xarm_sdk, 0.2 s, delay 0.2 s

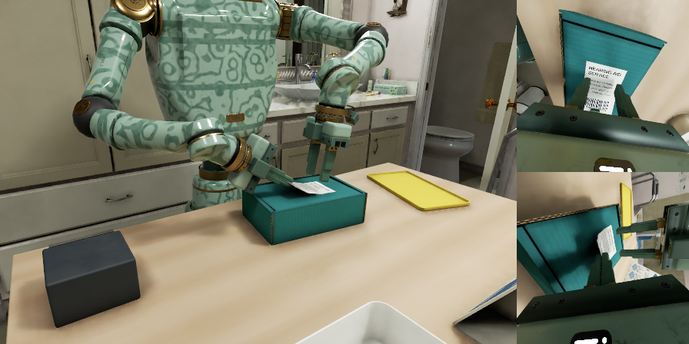R 469 -43 105, 9 84 -53, 5 53 85, 0. L 479 38 112, -2 -17 -98, 99 -10 0, 44. Base. Camera 1047 -461 372, -81 49 -33, 51 86 0
right.set_servo_cartesian([469.0, -43.4, 105.3, 121.9, 0.3, 174.3])
right.set_gripper_position(0)
left.set_servo_cartesian([478.9, 38.5, 111.5, -179.8, 10.0, 84.3])
left.set_gripper_position(341)
base.move(0.0, 0.0, 0.0)

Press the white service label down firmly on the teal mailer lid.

right.set_servo_cartesian([469.0, -46.7, 99.2, 121.9, 0.3, 174.3])
left.set_servo_cartesian([478.1, 35.3, 103.8, -179.6, 9.9, 84.3])
